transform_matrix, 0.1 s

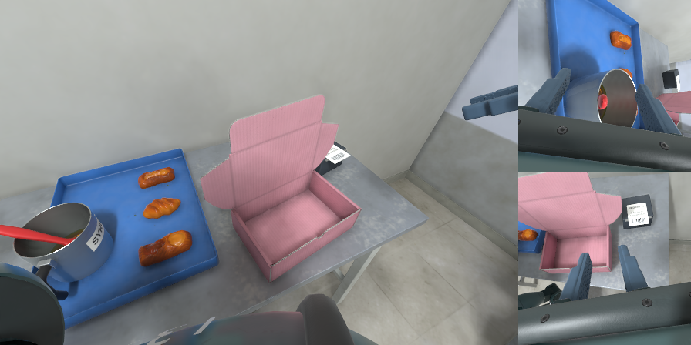R 494 -229 375, 43 63 -64, 82 -57 -1, 34. L 235 599 178, 82 -20 -54, 23 -75 62, 82. Base. Camera 110 19 530, 72 17 -68, 23 -97 0
right matrix: 0.376 0.818 0.435 0.494 0.524 -0.575 0.628 -0.229 0.764 -0.008 -0.645 0.375; gripper: 0.034
left matrix: 0.531 0.228 0.816 0.235 0.633 -0.747 -0.203 0.599 0.563 0.625 -0.541 0.178; gripper: 0.082
base: 0.000 0.000 0.000

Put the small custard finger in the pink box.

left matrix: 0.608 0.127 0.784 0.279 0.506 -0.822 -0.259 0.614 0.612 0.554 -0.564 0.169
